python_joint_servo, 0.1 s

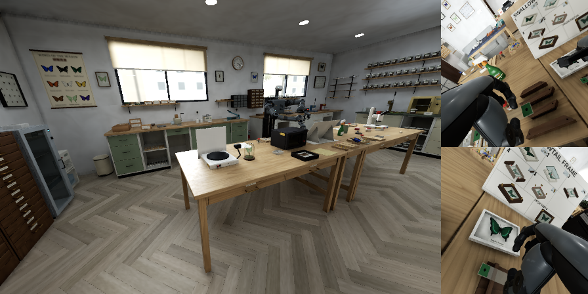R joints 50 16 -68 77 15 -80 89, 620 25 813, 0 -1 -100, 96 -29 0, 18, tips 17 23 107, 26 70 109, 6 44 75, -13 40 67. L joints 38 91 -58 140 36 -67 87, 496 250 957, 0 1 -100, -98 -20 0, 8, tips 17 -29 108, 25 -61 109, 6 -45 65, -13 -42 58. Torso joints 664. Base. Camera 2182 -1974 1309, -88 36 -30, 39 92 -4
right.servo_j([0.869, 0.286, -1.190, 1.348, 0.259, -1.405, 1.553])
right.gripper.move(0.018)
right.move_thumb(0.017, 0.023, 0.107)
right.move_index(0.026, 0.070, 0.109)
right.move_middle(0.006, 0.044, 0.075)
right.move_ring(-0.013, 0.040, 0.067)
left.servo_j([0.669, 1.580, -1.015, 2.439, 0.635, -1.162, 1.514])
left.gripper.move(0.008)
left.move_thumb(0.017, -0.029, 0.108)
left.move_index(0.025, -0.061, 0.109)
left.move_middle(0.006, -0.045, 0.065)
left.move_ring(-0.013, -0.042, 0.058)
torso.move(0.664)
base.move(0.000, 0.000, 0.000)

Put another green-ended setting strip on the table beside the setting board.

right.servo_j([0.865, 0.269, -1.229, 1.287, 0.252, -1.344, 1.587])
right.move_thumb(0.017, 0.022, 0.107)
right.move_index(0.026, 0.070, 0.108)
right.move_middle(0.006, 0.043, 0.075)
left.servo_j([0.670, 1.579, -1.015, 2.439, 0.637, -1.161, 1.513])
left.gripper.move(0.000)
left.move_thumb(0.018, -0.033, 0.106)
left.move_index(0.025, -0.056, 0.107)
left.move_ring(-0.013, -0.041, 0.059)
